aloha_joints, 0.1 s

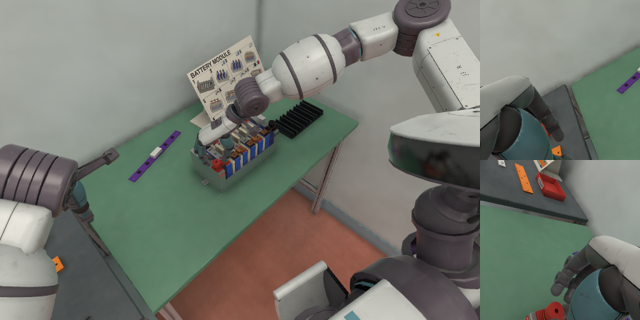R joints 137 26 -118 106 92 -31 16, 677 108 168, 1 0 -100, 43 90 0, 31, tips 21 32 153, 34 84 154, 8 84 154. L joints 152 94 -101 130 73 -88 55, 540 480 348, 1 -1 -100, -93 -36 0, 11, tips 22 -36 153, 23 -81 155, 9 -54 93. Torso joints 437. Base. Camera 101 331 850, 58 -32 -75, -50 -87 -2
[2.650, 1.637, -1.758, 2.268, 1.270, -1.542, 0.955, 0.09, 0.022, -0.036, 0.153, 0.023, -0.081, 0.155, 0.009, -0.054, 0.093, 2.395, 0.446, -2.061, 1.854, 1.606, -0.543, 0.283, 0.26, 0.021, 0.032, 0.153, 0.034, 0.084, 0.154, 0.008, 0.084, 0.154, 0.437, 0.000, 0.000, 0.000]

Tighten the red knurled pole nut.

[2.649, 1.637, -1.758, 2.267, 1.270, -1.541, 0.954, 0.10, 0.022, -0.036, 0.154, 0.023, -0.080, 0.155, 0.009, -0.054, 0.093, 2.271, 0.479, -1.920, 1.772, 1.862, -0.658, -0.210, 0.26, 0.021, 0.032, 0.153, 0.034, 0.083, 0.154, 0.008, 0.084, 0.154, 0.437, 0.000, 0.000, 0.000]
